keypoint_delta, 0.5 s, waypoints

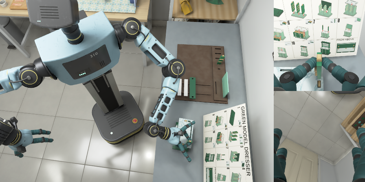R -494 823 147, 0 100 0, 89 0 46, 112, tips 19 -66 131, 19 66 131, -19 66 131, -19 -66 131. L 194 1021 183, 88 44 -19, -21 0 -98, 112, tips 18 92 115, 19 -92 115, -19 -9 129, -19 9 129. Base. Camera 1261, -7 91 42, 100 7 0

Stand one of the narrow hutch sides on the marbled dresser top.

L499514500500500500501500500t500500500i500500500m500516492r500484492 B500500500
